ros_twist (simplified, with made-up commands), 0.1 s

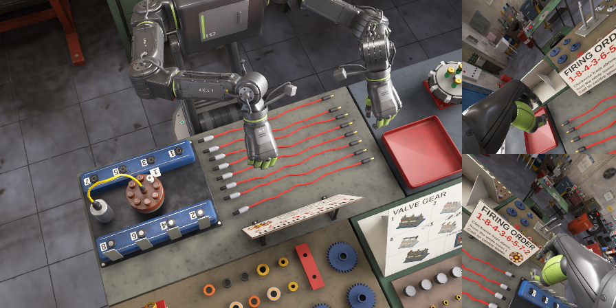R 606 -62 349, 1 -9 -100, 100 4 0, 10, tips 15 29 125, 15 65 125, 7 44 74, -10 40 66, -21 39 60. L 590 277 337, 0 9 -100, -100 -3 0, 10, tips 16 -29 124, 15 -64 126, 6 -44 74, -10 -40 66, -22 -39 59. Base. Camera 1018 -291 1458, -37 13 -92, 32 95 0

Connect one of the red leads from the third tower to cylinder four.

right_twist: {linear: {x: -0.002, y: 0.022, z: 0.002}, angular: {x: 0.00, y: 0.00, z: 0.00}}
right_gripper: {position: 0.011}
right_thumb: {thumb_x: 0.000, thumb_y: 0.000, thumb_z: 0.000}
right_index: {index_x: 0.000, index_y: 0.000, index_z: 0.000}
right_middle: {middle_x: 0.000, middle_y: 0.000, middle_z: 0.000}
right_ring: {ring_x: 0.000, ring_y: 0.000, ring_z: 0.000}
right_little: {little_x: 0.000, little_y: 0.000, little_z: 0.000}
left_twist: {linear: {x: -0.002, y: 0.022, z: -0.004}, angular: {x: 0.00, y: 0.00, z: 0.00}}
left_gripper: {position: 0.010}
left_thumb: {thumb_x: 0.000, thumb_y: 0.000, thumb_z: 0.000}
left_index: {index_x: 0.000, index_y: 0.000, index_z: 0.000}
left_middle: {middle_x: 0.000, middle_y: 0.000, middle_z: 0.000}
left_ring: {ring_x: 0.000, ring_y: 0.000, ring_z: 0.000}
left_little: {little_x: 0.000, little_y: 0.000, little_z: 0.000}
cmd_vel: {linear: {x: 0.001, y: 0.003}, angular: {z: 0.01}}
